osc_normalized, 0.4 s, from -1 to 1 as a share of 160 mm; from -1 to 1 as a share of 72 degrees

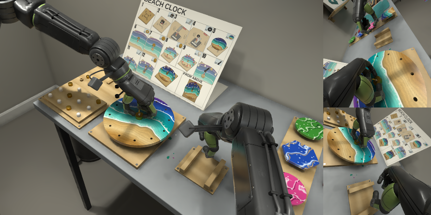R 552 -125 78, 0 0 -100, 50 86 0, 10, tips 17 29 106, 17 65 107, 6 43 74, -10 40 66, -22 39 60. L 496 92 38, 0 1 -100, -60 80 1, 11, tips 19 -28 107, 18 -64 108, 7 -43 65, -10 -41 58, -21 -40 53. Base. Camera 204 -349 571, 48 56 -68, 79 -61 6

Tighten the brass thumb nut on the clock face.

[0.000, 0.003, 0.000, 0.000, 0.000, 0.000, 0.78, 0.000, 0.000, 0.000, 0.000, 0.000, 0.000, 0.000, 0.000, 0.000, 0.000, 0.000, 0.000, 0.000, 0.000, 0.000, -0.003, -0.011, -0.006, -0.004, 0.004, -0.450, 1.00, 0.000, 0.000, 0.000, 0.000, 0.000, 0.000, 0.000, -0.003, -0.006, -0.003, -0.005, -0.006, 0.000, 0.000, 0.000, 0.000, 0.000, 0.000]
